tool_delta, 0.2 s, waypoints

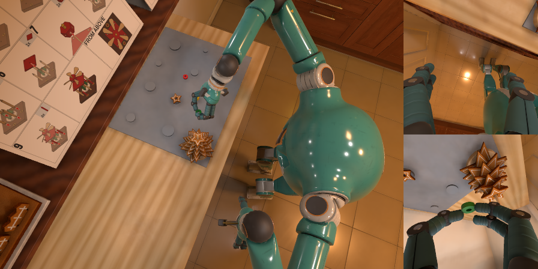R -5 860 363, -43 82 -39, 48 -16 -86, 15, tips 0 -20 129, 12 14 131, -12 11 130. L 140 829 -37, -1 100 -1, 10 1 100, 126, tips 0 75 145, 12 -74 147, -12 -74 147. Base. Camera 1058, 2 95 31, 100 -2 0

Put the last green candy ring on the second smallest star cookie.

R474544503500500503485t500502499i500495498m500500500 L500500500 B500500500
